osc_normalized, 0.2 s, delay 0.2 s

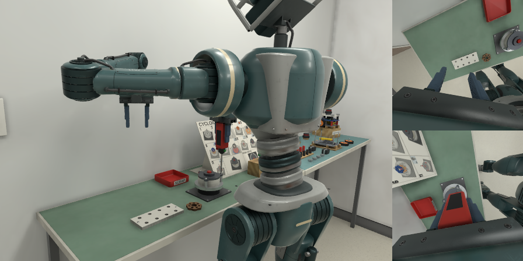R 353 -37 236, 0 -1 -100, -98 -21 0, 42. L 340 331 326, 0 0 -100, -34 -94 0, 52. Base. Camera -599 629 503, 85 -48 -20, -49 -87 2

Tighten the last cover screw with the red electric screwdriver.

[0.002, -0.002, -0.008, 0.000, 0.000, 0.000, 0.42, 0.000, 0.000, 0.000, 0.000, 0.000, 0.000, 0.05, 0.000, 0.000, 0.000]
